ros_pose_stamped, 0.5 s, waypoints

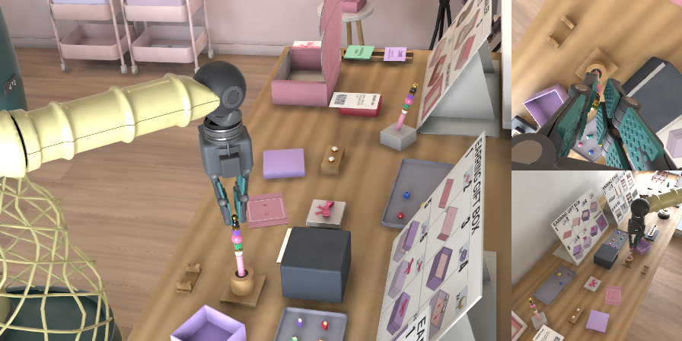R 754 -313 182, 0 -1 -100, 93 38 -1, 12. Camera 1055 -1343 945, -20 82 -54, 98 19 -8
pose: {position: {x: 0.7544, y: -0.3131, z: 0.1824}, orientation: {x: 0.558, y: 0.830, z: -0.004, w: 0.002}}
gripper: {position: 0.0116}

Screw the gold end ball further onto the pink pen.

pose: {position: {x: 0.7585, y: -0.3125, z: 0.1817}, orientation: {x: 0.716, y: 0.699, z: -0.005, w: 0.000}}
gripper: {position: 0.0102}
